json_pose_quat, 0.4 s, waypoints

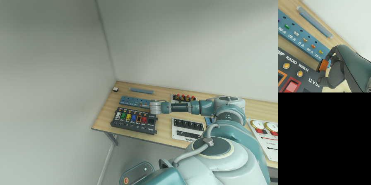R 447 -294 80, 1 0 -100, 84 -54 0, 18, tips 17 24 107, 17 68 108, 7 45 63, -10 42 56, -22 42 51. Base. Camera 123 -38 751, 60 -27 -75, -41 -91 0
{"arm": {"position": [0.447, -0.294, 0.080], "rotation": [0.002, 0.878, 0.478, 0.002], "gripper": 0.018, "thumb": [0.017, 0.024, 0.107], "index": [0.017, 0.068, 0.108], "middle": [0.007, 0.045, 0.063], "ring": [-0.010, 0.042, 0.056], "little": [-0.022, 0.042, 0.051]}, "base": [0.000, 0.000, 0.000]}

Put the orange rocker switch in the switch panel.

{"arm": {"position": [0.433, -0.199, 0.078], "rotation": [0.000, 0.888, 0.460, 0.002], "gripper": 0.003, "thumb": [0.018, 0.034, 0.103], "index": [0.019, 0.056, 0.103], "little": [-0.021, 0.041, 0.051]}}
